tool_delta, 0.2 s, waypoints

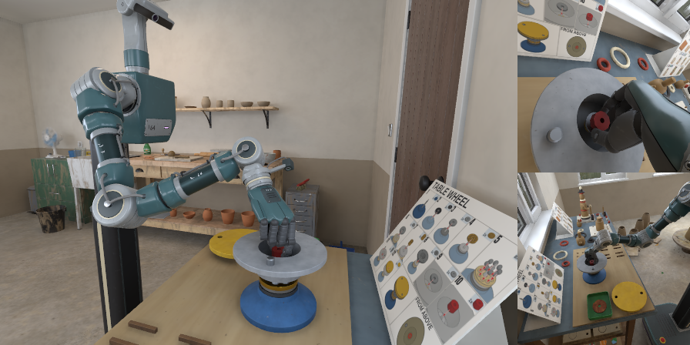R 44 258 522, 0 100 1, 51 1 -86, 14, tips 16 28 124, 16 68 125, 7 45 63, -10 42 56, -22 42 51. Base. Camera 400, 0 17 99, 100 -1 0

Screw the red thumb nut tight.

R501499500499499556486t503515496i502484496m500500500r500499501l500500500 B500500500
